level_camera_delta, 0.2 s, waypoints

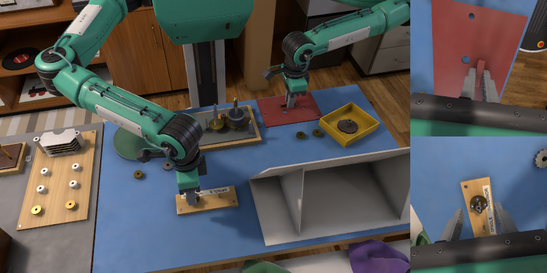R -87 714 442, -1 100 0, -14 0 99, 53. L 220 765 790, 0 100 0, -14 0 99, 12. Base. Camera 784, -5 76 65, 100 7 0

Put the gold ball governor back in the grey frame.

R501518500 L500500500500500500488
